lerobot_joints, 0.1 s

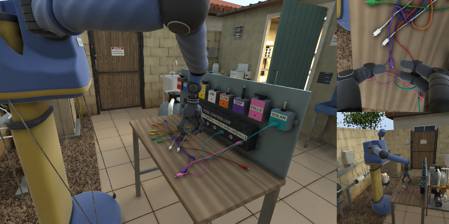R joints 91 50 -115 109 -67 -7 137, 674 -324 129, -1 1 -100, 98 18 -1, 30, tips 0 -27 158, 15 25 160, -15 26 160. Torso joints 865. Base. Camera 278 -1075 550, 32 89 -33, 94 -33 2
{"j1.pos": 90.8, "j2.pos": 50.5, "j3.pos": -114.6, "j4.pos": 109.0, "j5.pos": -67.1, "j6.pos": -6.9, "j7.pos": 136.9, "grip.pos": 20, "thumb_x.pos": 0.0, "thumb_y.pos": -27.2, "thumb_z.pos": 158.4, "index_x.pos": 15.2, "index_y.pos": 25.4, "index_z.pos": 159.9, "middle_x.pos": -15.2, "middle_y.pos": 26.1, "middle_z.pos": 159.9, "t1.pos": 864.5, "forward.pos": 0.0, "left.pos": 0.0, "turn_left.pos": 0.0}

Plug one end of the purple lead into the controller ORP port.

{"j1.pos": 86.3, "j2.pos": 50.0, "j3.pos": -115.5, "j4.pos": 105.5, "j5.pos": -63.0, "j6.pos": -9.7, "j7.pos": 135.1, "grip.pos": 20, "thumb_x.pos": 0.0, "thumb_y.pos": -27.9, "thumb_z.pos": 158.4, "index_x.pos": 15.2, "index_y.pos": 26.0, "index_z.pos": 160.2, "middle_x.pos": -15.2, "middle_y.pos": 26.8, "middle_z.pos": 159.8, "t1.pos": 867.4, "forward.pos": 0.2, "left.pos": -0.1, "turn_left.pos": 0.0}
